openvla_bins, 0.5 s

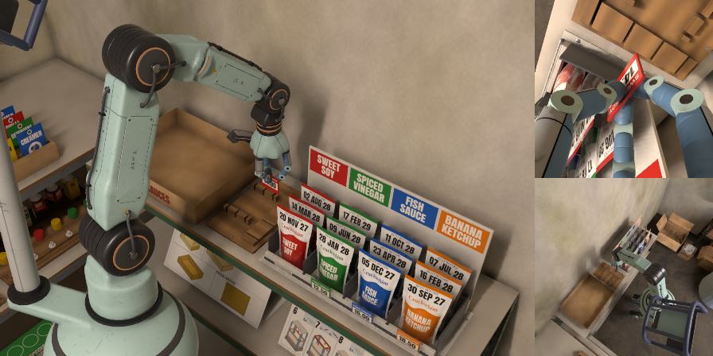R 8 -3 1482, 2 74 67, 63 -53 57, 7, tips 0 -7 147, 11 8 148, -12 7 147. Base. Camera 1146, -1 -77 -64

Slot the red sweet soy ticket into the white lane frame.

112 205 84 141 136 118 0 128 128 128 128 128 128 128 128 128 128 128 128
